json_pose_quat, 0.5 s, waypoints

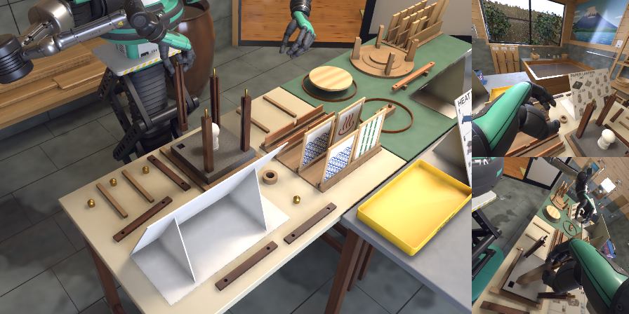R 319 -79 338, -1 -1 -100, 8 100 -1, 17, tips 16 34 124, 22 67 124, 3 66 123, -10 40 66, -21 39 59. L 435 255 321, 5 -72 -69, -97 14 -22, 28, tips 15 -26 124, 24 -68 125, 6 -68 126, -10 -40 66, -22 -39 59. Base. Camera 1241 -667 980, -55 49 -67, 66 75 1
{"right": {"position": [0.319, -0.079, 0.338], "rotation": [0.004, -0.041, -0.999, 0.003], "gripper": 0.017, "thumb": [0.016, 0.034, 0.124], "index": [0.022, 0.067, 0.124], "middle": [0.003, 0.066, 0.123], "ring": [-0.010, 0.040, 0.066], "little": [-0.021, 0.039, 0.059]}, "left": {"position": [0.435, 0.255, 0.321], "rotation": [0.220, 0.569, -0.722, 0.327], "gripper": 0.028, "thumb": [0.015, -0.026, 0.124], "index": [0.024, -0.068, 0.125], "middle": [0.006, -0.068, 0.126], "ring": [-0.010, -0.040, 0.066], "little": [-0.022, -0.039, 0.059]}, "base": [0.000, 0.000, 0.000]}

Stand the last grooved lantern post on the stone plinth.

{"right": {"position": [0.309, -0.091, 0.277], "rotation": [0.005, -0.006, -1.000, 0.002], "gripper": 0.002, "thumb": [0.016, 0.049, 0.119], "index": [0.022, 0.060, 0.123], "middle": [0.004, 0.060, 0.121]}, "left": {"position": [0.435, 0.255, 0.320], "rotation": [0.220, 0.569, -0.721, 0.328], "gripper": 0.027, "thumb": [0.015, -0.025, 0.124], "ring": [-0.010, -0.040, 0.067], "little": [-0.021, -0.039, 0.059]}}
